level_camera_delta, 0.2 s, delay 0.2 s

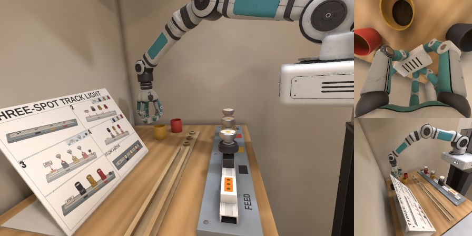R -157 236 965, 0 100 0, -80 0 60, 33, tips 0 -28 145, 44 -13 146, 6 22 142, -7 22 142, -44 -13 145. Base. Camera 318, -2 25 97, 100 8 0

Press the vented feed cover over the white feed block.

R512466408499493499485t500536474i447516466m497460473r505459472l552516467 B500500500
